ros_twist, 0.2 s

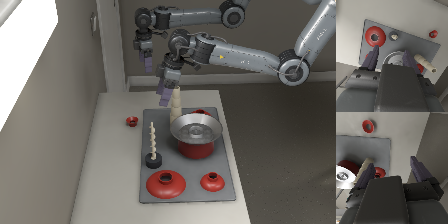R 537 -332 1099, 0 0 -100, 0 -100 0, 94. L 565 63 1175, 29 -3 -96, -13 -99 0, 64. Base. Camera 850 1208 1918, -21 -80 -56, -96 27 -2

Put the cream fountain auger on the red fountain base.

right_twist: {linear: {x: 0.000, y: 0.000, z: 0.000}, angular: {x: 0.00, y: 0.00, z: 0.00}}
right_gripper: {position: 0.094}
left_twist: {linear: {x: 0.079, y: -0.039, z: -0.028}, angular: {x: -0.13, y: -0.63, z: -0.31}}
left_gripper: {position: 0.040}
cmd_vel: {linear: {x: 0.000, y: 0.000}, angular: {z: 0.00}}
